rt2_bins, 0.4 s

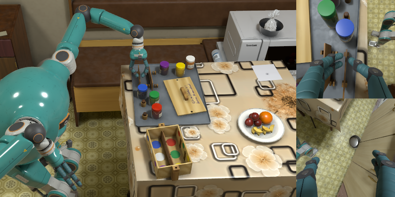R 286 -377 982, 39 -1 -92, 62 -73 28, 126, tips 0 -75 146, 12 74 147, -12 74 147. L 449 407 835, 13 -32 -94, -97 -23 -6, 12, tips 0 15 146, 12 -14 146, -12 -14 147. Base. Camera 649 -1217 2241, -7 72 -70, 99 12 3

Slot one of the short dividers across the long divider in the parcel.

0 128 128 128 128 128 128 0 128 128 128 128 128 128 128 128 128 128 128 117 128 128 128 230 128 128 128 128 128 128 128 128 128 128 128 128
